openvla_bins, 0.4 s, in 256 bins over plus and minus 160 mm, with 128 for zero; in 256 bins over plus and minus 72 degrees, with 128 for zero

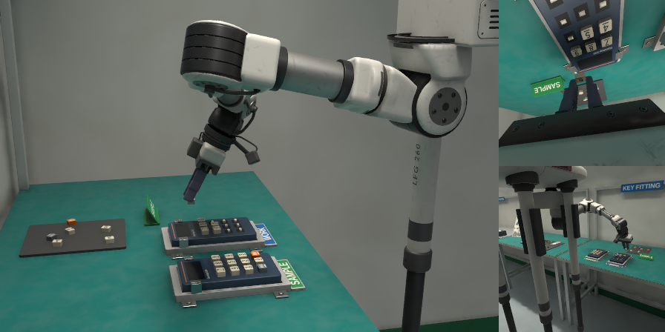R -126 59 1314, -45 87 20, 9 27 -96, 17. Base. Camera 508, 0 -96 -27

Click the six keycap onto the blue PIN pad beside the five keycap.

157 149 137 128 120 126 0 128 128 128
